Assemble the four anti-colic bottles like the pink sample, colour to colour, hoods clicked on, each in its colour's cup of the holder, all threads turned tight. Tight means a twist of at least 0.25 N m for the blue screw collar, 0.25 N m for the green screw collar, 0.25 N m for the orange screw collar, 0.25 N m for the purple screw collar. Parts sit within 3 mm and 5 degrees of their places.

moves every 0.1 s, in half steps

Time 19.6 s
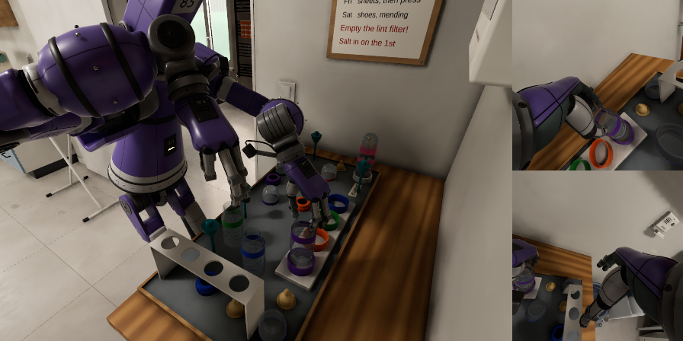C532 R484564344500600500554500416096t515488623i524605624m506606625r490540566e403534338 L524606365501600498433502574037t514480624i524428625m506427625r489456555e515580456

L500526500
L500524500
L500520500
L503516501
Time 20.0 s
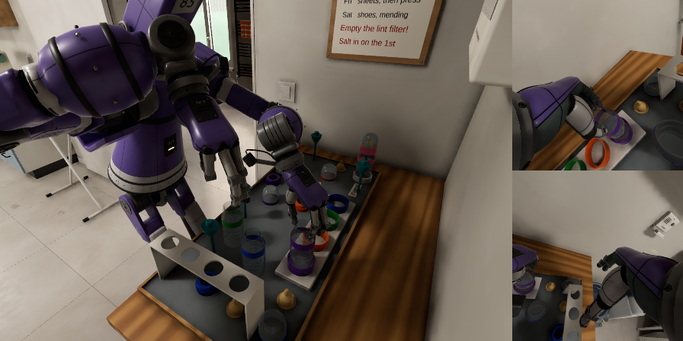C532 R484564344500600500554500416096t515488623i524605624m506606625r490540566e403534338 L524611365501600498433502574037t515480624i524428625m507427625r489456555e515583457

L501510502
L500506500
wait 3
Lt501491499i499504499m500504499
Lt500500501i500500501m500501500
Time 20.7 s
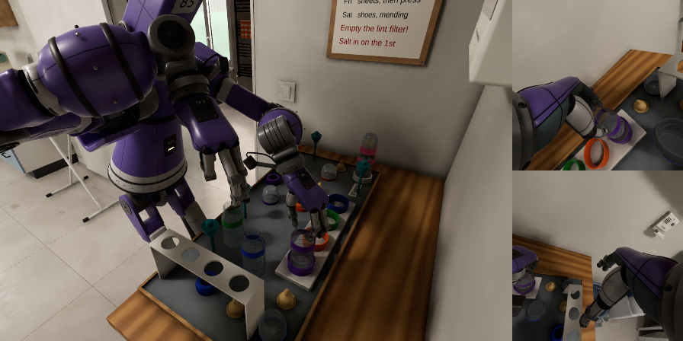C532 R484564344500600500554500416096t515488623i524605624m506606625r490540566e403534338 L525612365501600498433502574040t514482625i524427626m507427625r489456555e515583457

Lt500501500i500499500m500499500
Lt500501500i500498500m500498500
Lt500501499i500498499m500498500
Lt500502500i500497500m500497500
Lt500506500i500493500m500493500r500502504
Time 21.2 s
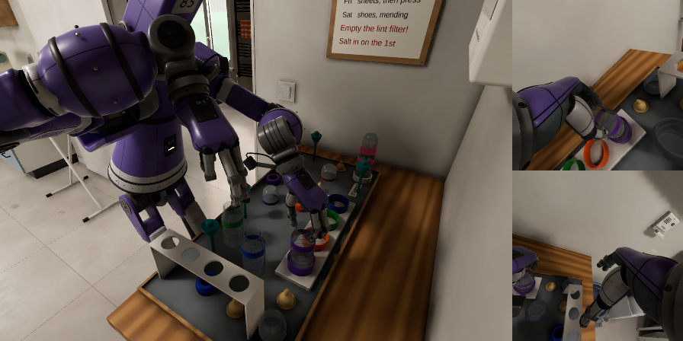C532 R484564344500600500554500416096t515488623i524605624m506606625r490540566e403534338 L525612365501600499433502574044t514484624i524424625m507424625r489456555e515583457

Lt501505500m500494500r500501505
Lr500501505
Lr501501505
Lr501501505
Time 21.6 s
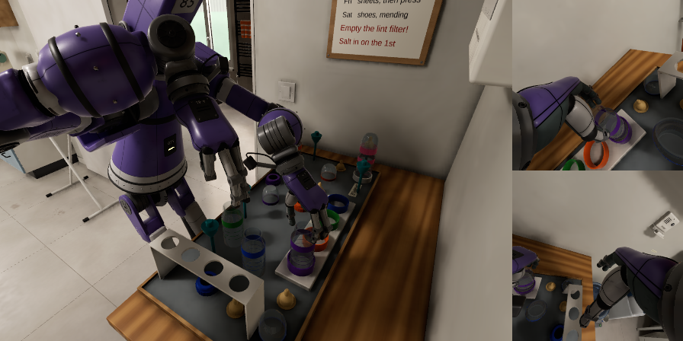C532 R484564344500600500554500416096t515488623i524605624m506606625r490540566e403534338 L524612365501600498433502574054t515488624i524419625m507419625r490458562e515583457

L500498500r500501504
Lr500501503e503492501
hold
L500488500
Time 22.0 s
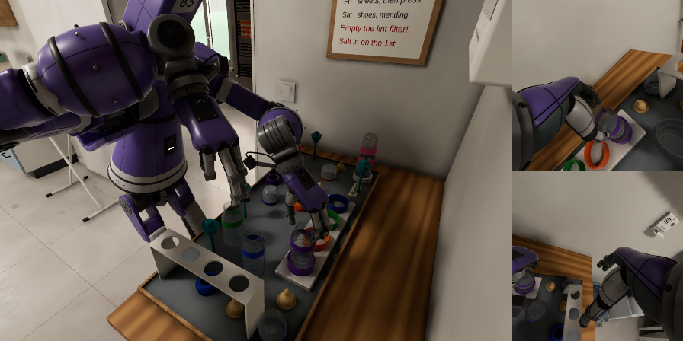C532 R484564344500600500554500416096t515488623i524605624m506606625r490540566e402534338 L525612365501600499433502574054t515488624i524419625m507419625r490460566e515582457

L500470500
L502448518t500503500i500497500m499497500
L502438548
L508444583
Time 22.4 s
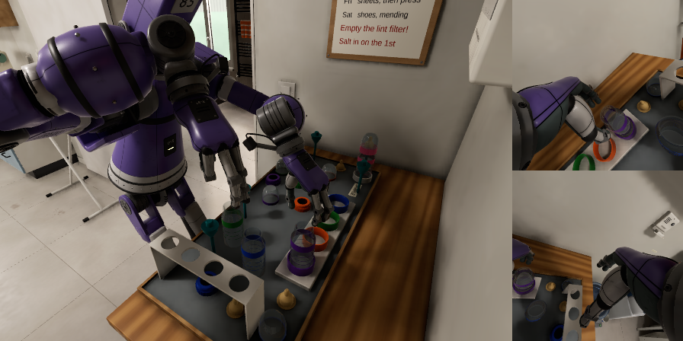C532 R484564344500600500554500416096t515488623i524605624m506606625r490540566e402534338 L525601371501600498433502574059t515490624i524416625m506416625r490460566e517579460

L510462612m500499500
L512482630e537508609
L511494636e529508619
L509500637504498502500e518510624
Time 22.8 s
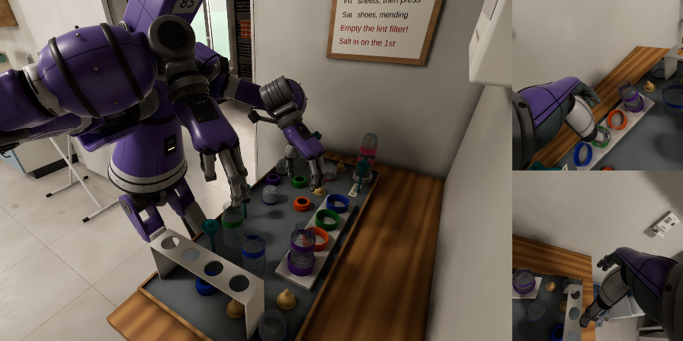C532 R485564344500600500554500416096t515488623i524605624m506606625r490540566e403534338 L527598397502600498433503574060t515491624i524416625m506416625r490460566e524581481

L509502637e506506629
L510504634e498500634
L511506636
L511506636
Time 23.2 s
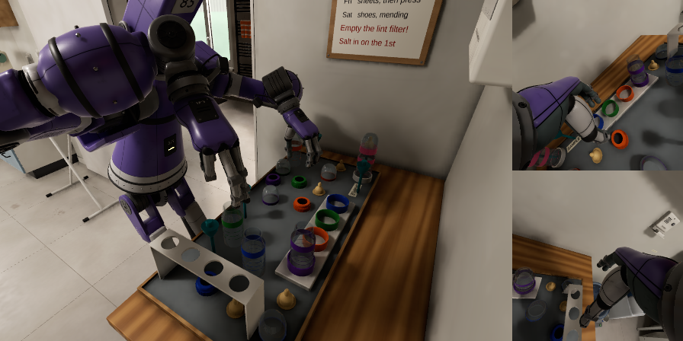C532 R485564344500600500554500416096t515488623i524605624m506606625r490540566e403534338 L529598425501600499432502574060t515491624i524416625m506416625r490460566e524581508

L511504636
L510504634
L510504634
L510502631502500503500
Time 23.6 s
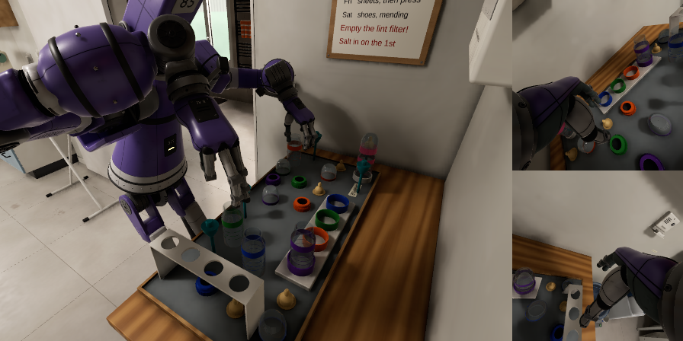C532 R485564345500600500554500416096t515488623i524605624m506606625r490540566e403534338 L531599453501600499432501574060t515491624i524416625m506416625r490460566e512571541

L511502628
L511506628e371334599
L509510629e366344564
L510514627e378382535
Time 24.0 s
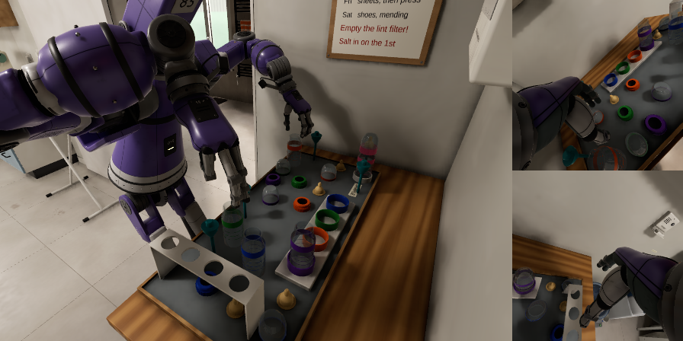C532 R484564344500600500554500416096t515488623i524605624m506606625r490540566e402534338 L533601480500600500433500574060t515491624i524416625m506416625r490460566e487540562

L510526617
L510538593
L506544553
L503538524
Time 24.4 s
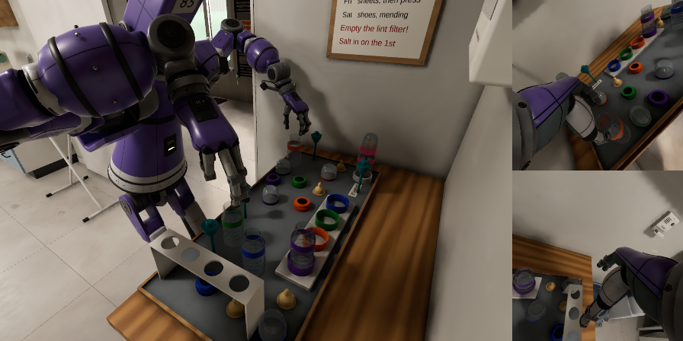C532 R484564345500600500554500416096t515488623i524605624m506606625r490540566e403534338 L534608496500600499432500574060t515491624i524416625m506416625r490460566e473530565

L502520506
hold
hold
L500500500
L500506500
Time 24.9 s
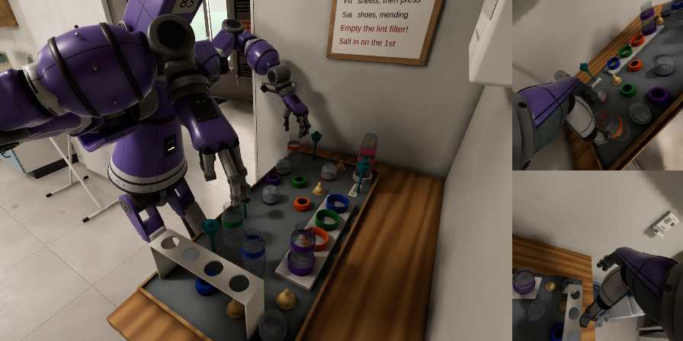C532 R484564344500600500554500416096t515488623i524605624m506606625r490540566e403534338 L534610496500600500432500574060t515491624i524416625m506416625r490460566e474530565

L503518501
L503526501t500494500i500505500m500505500
L503528501
L502520499t500490500i500509500m500509500
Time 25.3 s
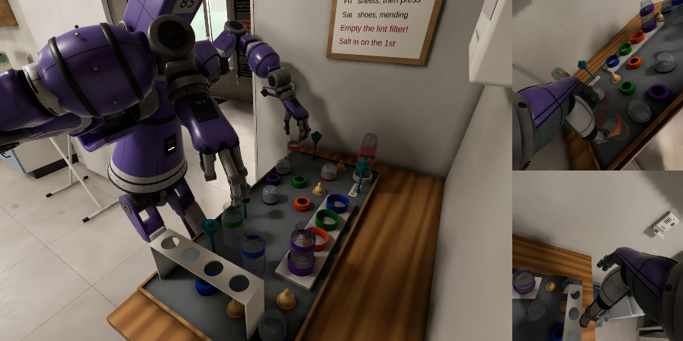C532 R485564344500600500554500416096t515488623i524605624m506606625r490540566e403534338 L535614496500600500432500574053t515487624i524419625m506419625r490460566e476532565

Li500508500m500508500
Lt500496500i500502500m500502500r500500499
Lt500501500i500501500m500501500r500500501
Li500502500
Lt500495499i499505499m500505499r500500499
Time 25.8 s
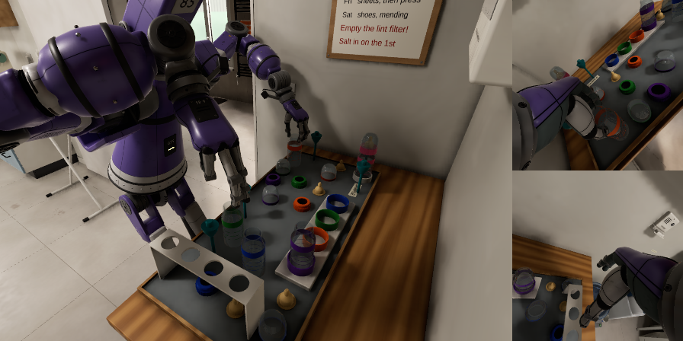C532 R484564344500600500554500416096t515488623i524605624m506606625r490540566e403534338 L535615496500600500432500574042t515483624i524425625m506424625r490460566e477532565

Lt501487498i499508499m500508498r500500497
Lt501482497i499509499m500509498
L500490500i499508499r500500497
L500470500t501483497i499509498m500509498r500500497
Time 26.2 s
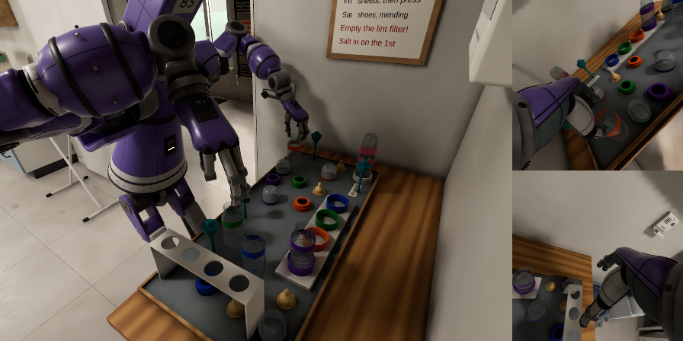C532 R485564344500600500554500416096t515488623i524605624m506606625r490540566e403534338 L535615496500600500432500574038t515480624i524428626m506427625r490460563e476532565

L502444492
L501420476r500500497
L500412448
L500422415r500499497e548530493
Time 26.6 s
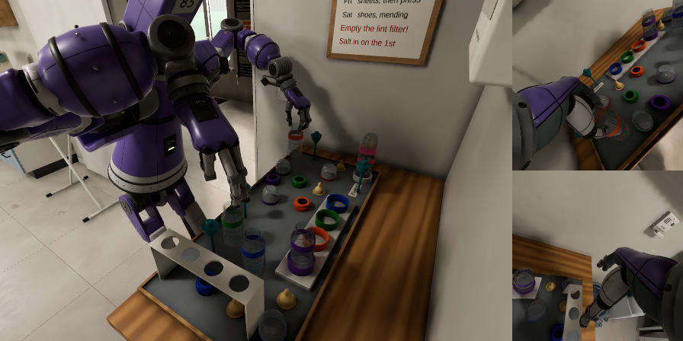C532 R484564345500600500554500416096t515488623i524605624m506606625r490540566e403534338 L535600491500600500432500574037t515481624i524429625m506427625r490460560e474529564

L503444396
L504468398500500500500
L503486408r500499498
L503492412
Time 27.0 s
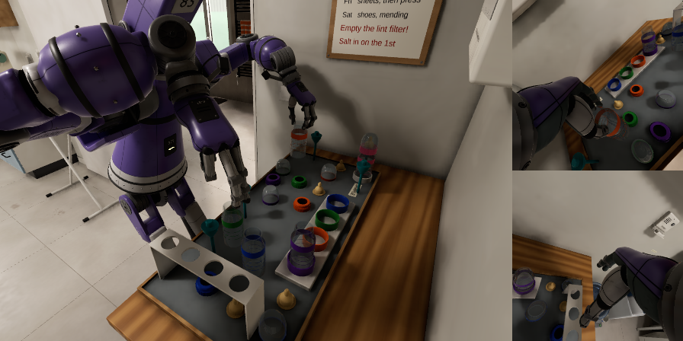C532 R485564344500600500554500416096t515488623i524605624m506606625r490540566e403534338 L535592471500600500433499574037t515481624i524429625m506427625r490459558e493546560

L502498411e606658413
L502502406e595626392
L502502395e586592374
L501502379r500499499e577570356
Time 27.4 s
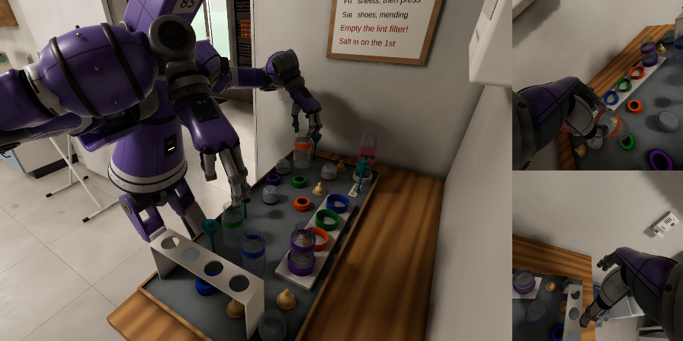C532 R485564345500600500554500416096t515488623i524605624m506606625r490540566e403534338 L536592452499600500432500574037t515481624i524429625m506427625r490458556e514573539

L500504367
L502504361
L501506364
L501504364
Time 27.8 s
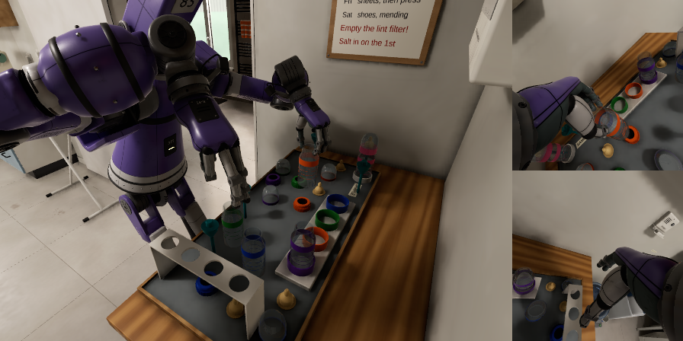C532 R485564344500600500554500416096t515488623i524605624m506606625r490540566e403534338 L537593424499600501432499574037t515481624i524429625m506427625r490457555e524581508

L500508362
L501512364
L503522375
L502534385
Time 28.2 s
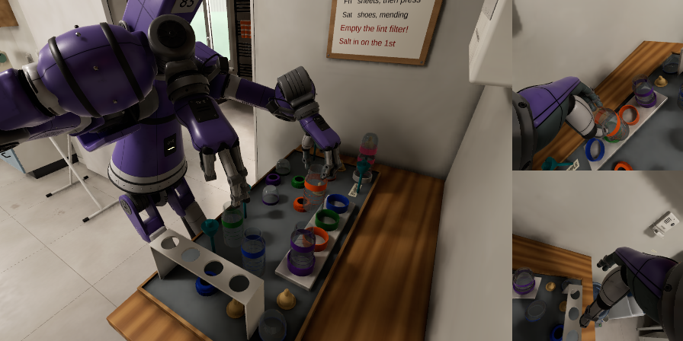C532 R484564344500600500554500416096t515488623i524605624m506606625r490540566e403534338 L537595396499600501432499574037t515481624i524429625m506427625r490457555e524580481

L502542413
L502546451
L503540479
L501524494e500506504
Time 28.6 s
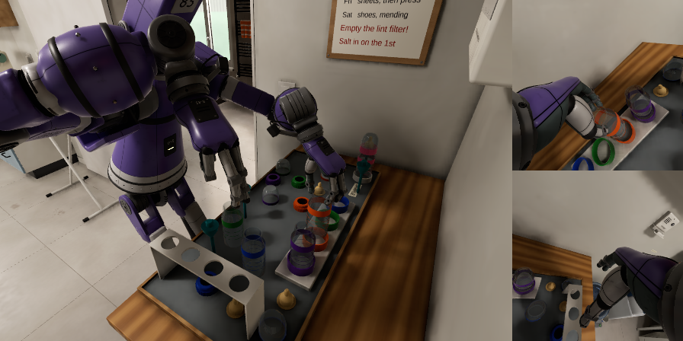C532 R484564344500600500554500416096t515488623i524605624m506606625r490540566e403534338 L537603384500600501432499574037t515481624i524429625m506427625r490457555e521583472

Le503498505
hold
hold
L498502501
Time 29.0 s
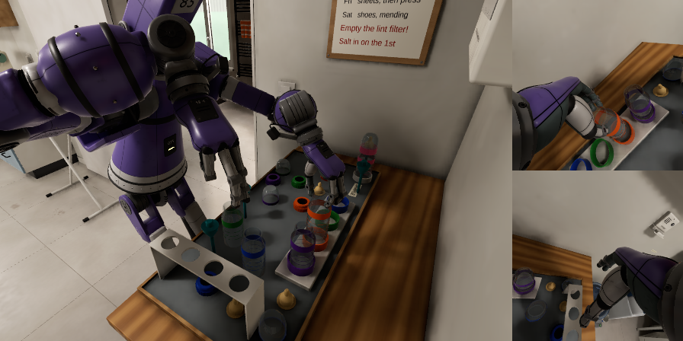C532 R484564344500600500554500416096t515488623i524605624m506606625r490540566e403534338 L537604384500600500433500574037t515481624i524429625m506427625r490457555e522583472

L498506501501500497500
L498514501
L500522500
L500526500
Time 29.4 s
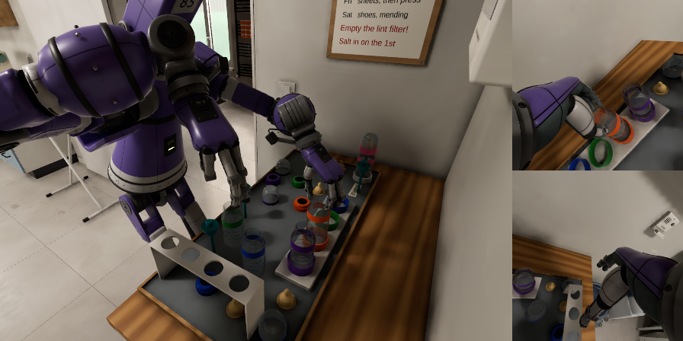C532 R484564344500600500554500416096t515488623i524605624m506606625r490540566e403534338 L537608384501600501433500574037t515481624i524429625m506427625r490457555e521584473

L500524500
L500520500
L500514500
L500510500
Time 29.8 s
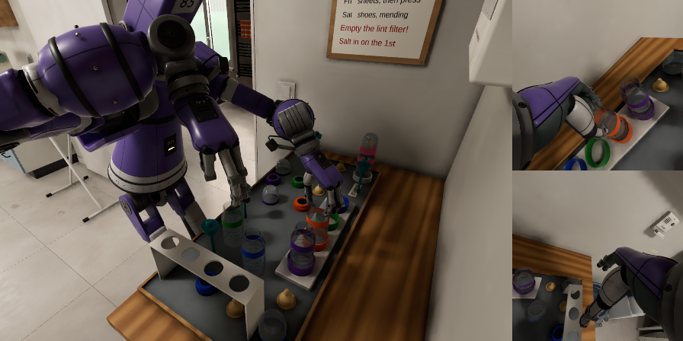C532 R484564344500600500554500416096t515488623i524605624m506606625r490540566e403534338 L537611384501600501433500574037t515481624i524429625m506427625r490457555e521586474

L500506500
L500504500
hold
hold
R499512513500502500500t500505501i500491501m500494500 Lt500491499i500504500m500504499
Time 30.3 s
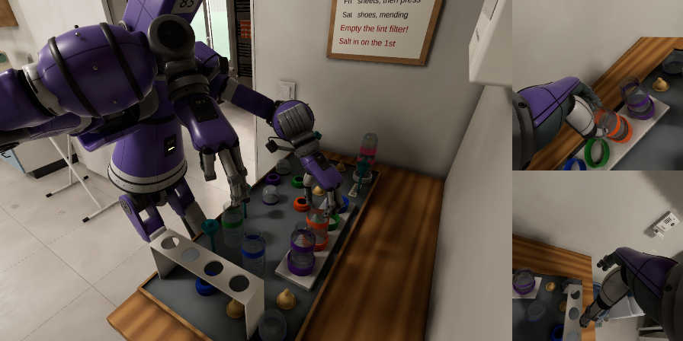C532 R484564345500600500554500416096t515488623i524605624m506606625r490540566e403534338 L537612384501600500432500574037t515481624i524429625m506427625r490457555e520587474

R498526530500506500500t500511501i500486501m500489500 L500500500t500501500i500501500m500501500
R495542548500512500500t500511501i500486501m500488500 Li500499500m500499500
R494552561500516500500t500513500i500489500m500488500 L500498500t500501500i500498500m500498500
R494564575500522500500t500512500i500496500m500488500 Lt500501500i500497500m500497500
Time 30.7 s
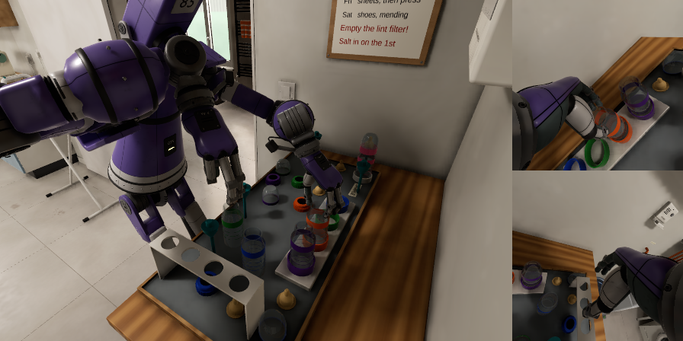C532 R483573355500600500546500411073t515502624i524588626m506592625r490540566e406535338 L537612384501600501433500574042t515483624i524427626m506425626r490457555e520587474

R494572587500526500500t500506500i500496500m500495500e568488514 L500496500t500502500i500497500m500497500
R493576590501530502500t500505500i500497500m500495500e577466524 L501478502t500506500i500493500m500494500r500502504
R492578591501532502500t500507500e589452538 L503456505500498500500t500505500r500501505
R492580591500532500500t501524497i499489499m500489498r500500498e599450551 L513436527500494500500t500503500r500501506
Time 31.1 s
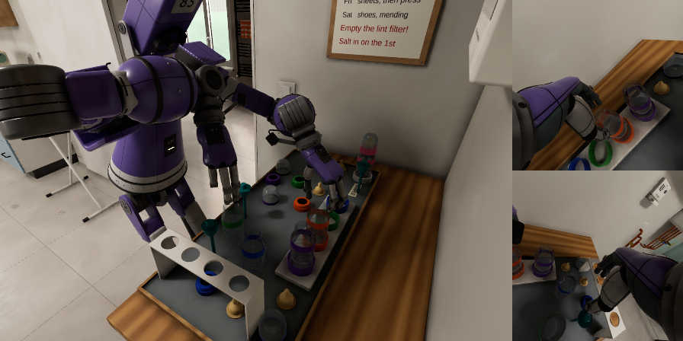C532 R482589374500600500526500403059t515511624i524585626m506585625r490540566e422529343 L537606384501600500432500573053t515488624i524420626m506419626r490458559e521584473

R493582585500530500500t500505500i500497500m500497500r499500500e603468558 L524432553501490502500r500501506e510478512
R494578573500524500500t500494500i500501500m500501500r500500501e593502550 L539440584499486503500r500501505e525478558
R496572560503518501500r500500501e580524539 L546454606498482501500r500501504
R496558538502512499500e554528525 L555460619499478498500
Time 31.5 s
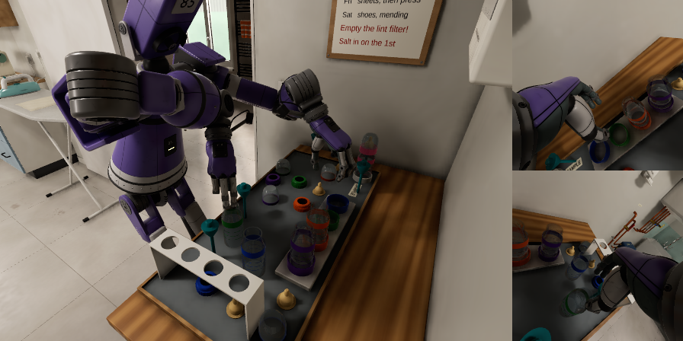C532 R481605388500600500511500401058t515511624i524583626m506584625r490540566e442528353 L545594403501600500424501565053t515488624i524419626m506419626r490460565e525580484

R498544520e532526513 L555468619500476500500
R500524507 L554476618501476502500
L555478619501476502500
R500500500 L557478623501476502500
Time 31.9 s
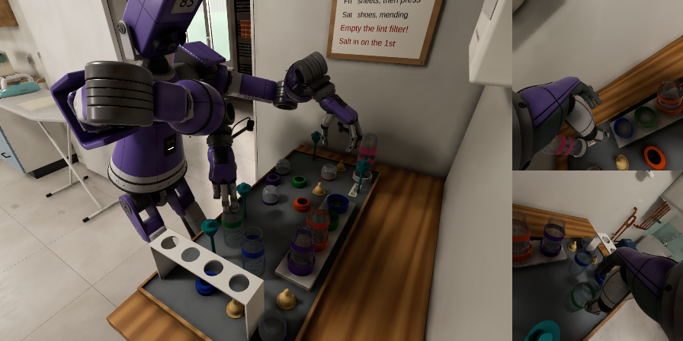C532 R480609389500600500509500400060t515509624i524584625m506584625r490540566e446531355 L556589425500600500415500553053t515488624i524419626m506419626r490460566e526577504

L554480618500478500500
L549480611500482500500
L544482598500486500500
L538486578502490499500
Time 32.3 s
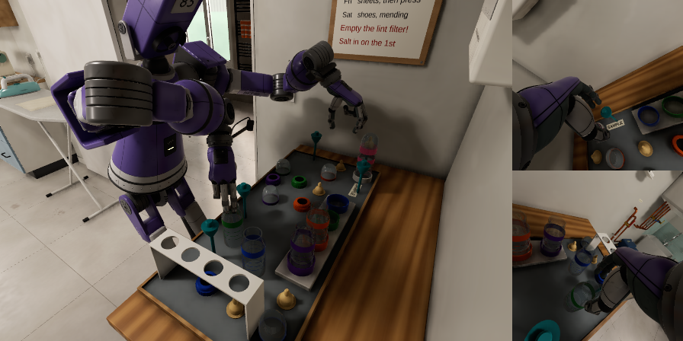C532 R480609389500600500509500400060t515509624i524584625m506584625r490540566e446531355 L567585450500600499408500540053t515488624i524419626m506419626r490460566e523574520

L527492557502494499500
L513496527
hold
hold
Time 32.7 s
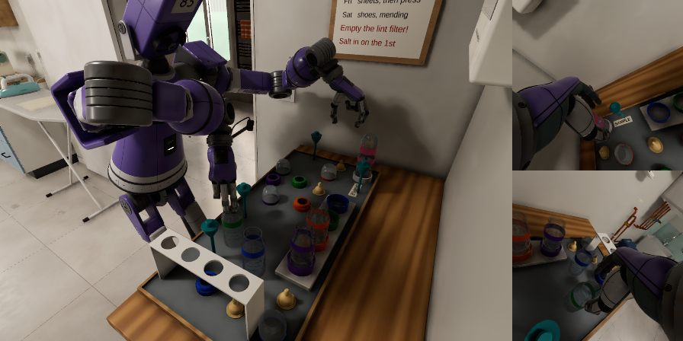C532 R480609389500600500509500400060t515509624i524584625m506584625r490540566e446531355 L569584455500600500408501539053t515488624i524419626m506419626r490460566e521573525

L500500500
R500502500
R501514502500502500500
R501526502t500505500i500497500m500497500
R500530500t500506500i500495500m500495500
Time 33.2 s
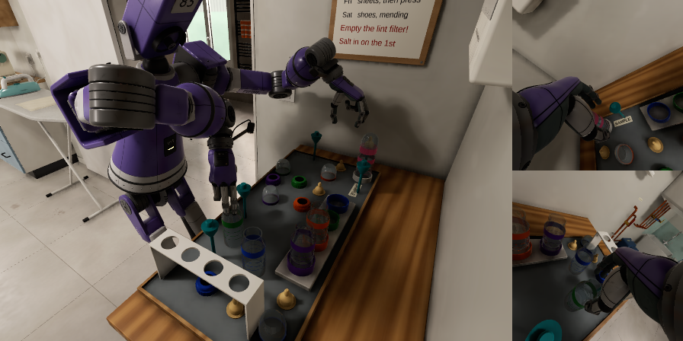C532 R480612390500600500508500400059t515510624i524583625m506584625r490540566e447533355 L569584455501600500408501538053t515488624i524419626m506419626r490460566e521573525

R500526500t500508500i500493500m500493500
R500516500t500511500i500489500m500489500
Rt500502500i500499500m500499500
Rt500508499i500497499m500497499r500500498
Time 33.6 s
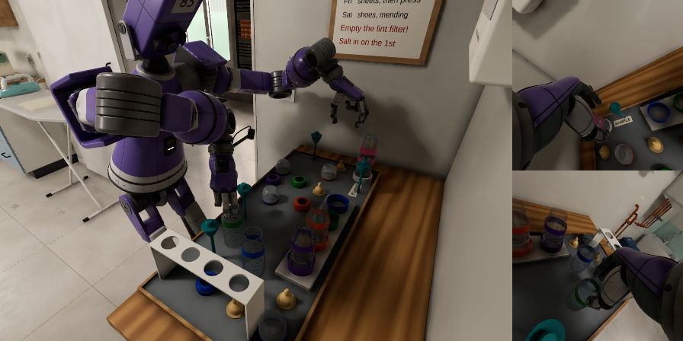C532 R480616390500600500508500400041t515519624i524575626m506575625r490540566e449536355 L569584455501600500408501538053t515488624i524419626m506419626r490460566e521573525

R500500500501500502500t501514498i499495499m500495499r500500497
Rt501517496i499491498m500492498
R500496500t501515497i499491499m500492498r500500497
R503478501t501515497i499490499m500491498r500500497 L502500499501498502500
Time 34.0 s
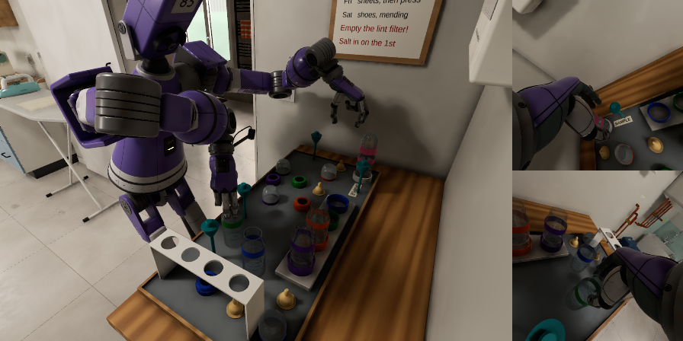C532 R480615390499600500508500400038t515522624i524575625m506575625r490540563e448536355 L569584455501600500408501539053t515488624i524419626m506419626r490460566e521573525

R511456502
R535434506r500500497 L501500497
R560420512500498500500e504452526 L500502500
R587416518500496500500t501517496m500493498r500501497e515432550 Le500496504
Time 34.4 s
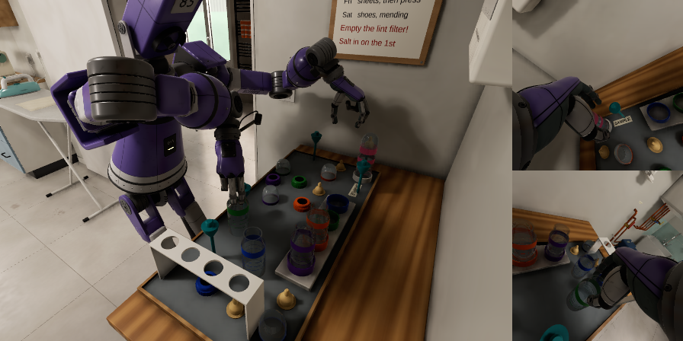C532 R487603391500600500509500400038t515521624i524574626m506574625r490540559e448528358 L569584455500600500407500538053t515488624i524419626m506419626r490460566e522573524

R603422520500494500500e526444559
R613424521499494498500e533464559
R616432521500494500500r500501498
R621432522499494498500
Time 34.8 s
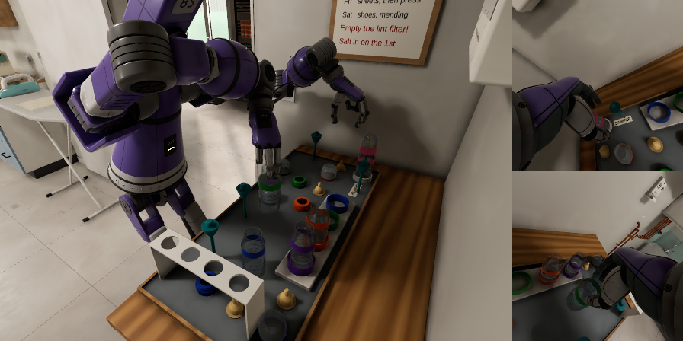C532 R509587395499600500513500401038t515521624i524574626m506574625r490541557e454520370 L570584455500600500407500538053t515488624i524419626m506419626r490460566e522572525

R621440522499492498500
R627452524499492498500t501516497r500501499e560526576
R624476523499494498500e567562576 Le500498500
R613526521501494497500e567590571
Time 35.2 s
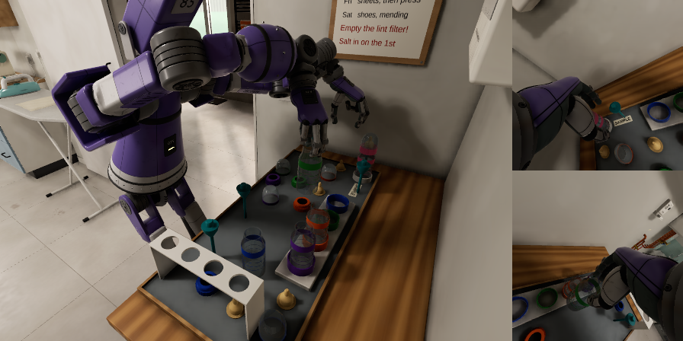C532 R535577400499600500518500402038t515521624i524574626m506574625r490543555e467526386 L569584455500600500407500538053t515488624i524419626m506419626r490460566e522572525

R591574516e554602563
R561608511499496498500e539604542
R532610506498496497500e521590515
R513592501
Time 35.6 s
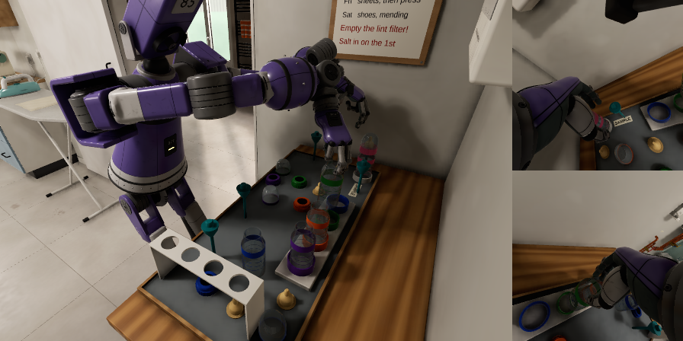C532 R549595403499600500520501402038t515521624i524574626m506574625r490543555e475546395 L570584455500600500407500538053t515488624i524419626m506419626r490460566e522572525

R504566500499498498500
R500536500
hold
hold
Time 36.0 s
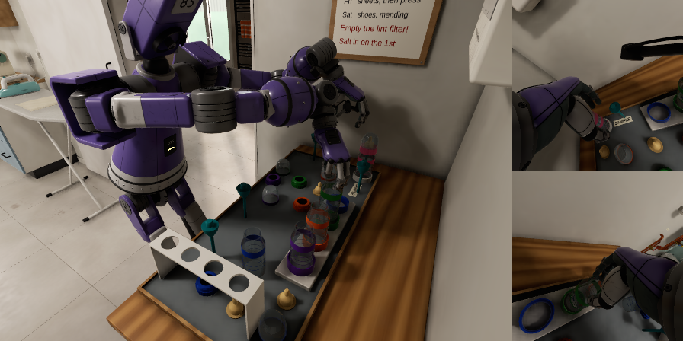C532 R549604403499600500521500402038t515521624i524574626m506574625r490543555e476551395 L570584455500600500407500538053t515488624i524419626m506419626r490460566e521572525

hold
R500504500501500497500
R498508501500500496500
R497516502500500496500
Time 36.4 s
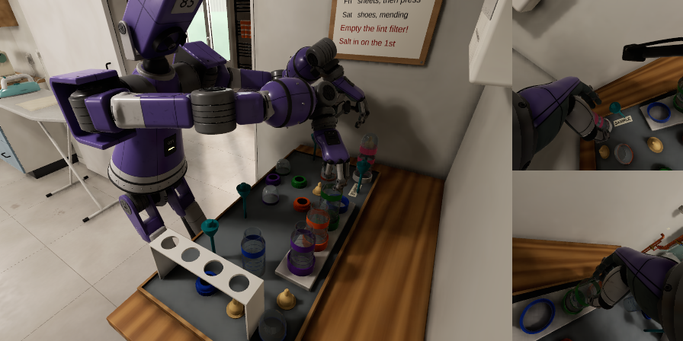C532 R549605403501600500521500402038t515521624i524574626m506574625r490543555e475552394 L570584455500600500407500538053t515488624i524419626m506419626r490460566e521572525

R498522501
R500524500
R501524502e501524502
R501520502e501526502
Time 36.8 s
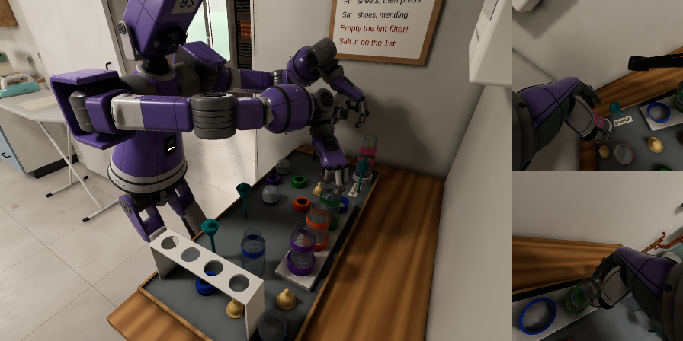C532 R549610403502600500521499402038t515521624i524574626m506574625r490543555e475555393 L570584455500600500407500538053t515488624i524419626m506419626r490460566e521572525

R500516500e500522500
R500510500
R500508500
hold
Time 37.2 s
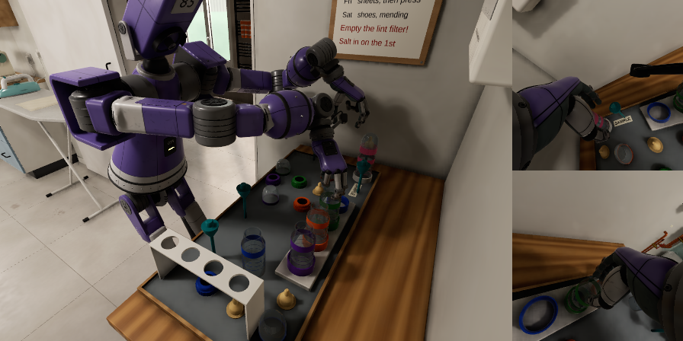C532 R549612403502600500521500402038t515521624i524574626m506574625r490543555e475558394 L570584455500600500407500538053t515488624i524419626m506419626r490460566e521572525

hold
Rt502512498i499494499m500494499 L508492512
R500500500t501504500i500498500m500498500 L517484527
Rt500499500i500501500m500501500 L528474544
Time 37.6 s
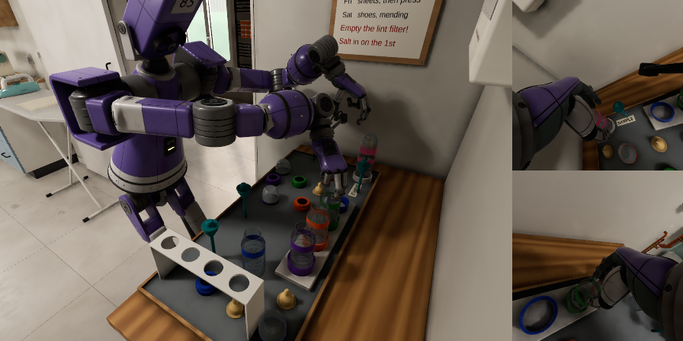C532 R549612403502600500521500402039t515520625i524574626m506574625r490543555e475558394 L572582458500600500407500538053t515488624i524419626m506419626r490460566e521571526

R500500500t500499500i500501500m500501500 L532470551500502500500
Rt500499500i500502500m500502500 L530472547
R500496500t500498500i500502500m500503500 L523480535
R500480500t500494500i500506500m500506500r500499502 L514488517
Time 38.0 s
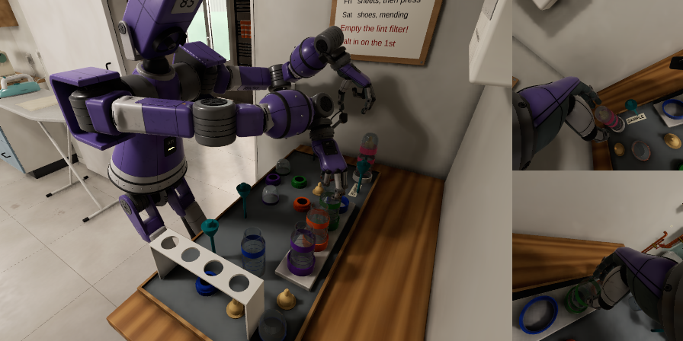C532 R549612403502600500521500402044t515518625i524576626m506577625r490543555e475558394 L577577467500600500408500539053t515488624i524419626m506419626r490460566e520568530

R496462498t500497500i500502500m500502500r500498504
R479450485t500493500i500506500m500506500r500499505 L500500500
R457446470t500494500i500505500r500499505
R434456449r500499506e462464408
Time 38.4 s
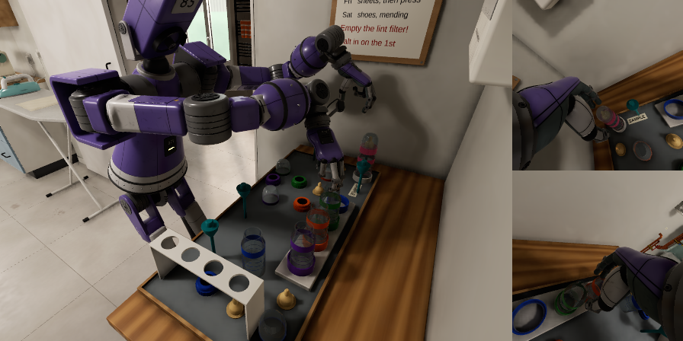C532 R543601399502600500521499402058t515511625i524583626m506583625r490541561e473553386 L578577467500600500408500539053t515488624i524419626m506419626r490460566e520568530

R414472436r500499505e448456396
R402488428r500500504e434450393
R400498429r500500502e428450406
R401504430500500504500e426460417
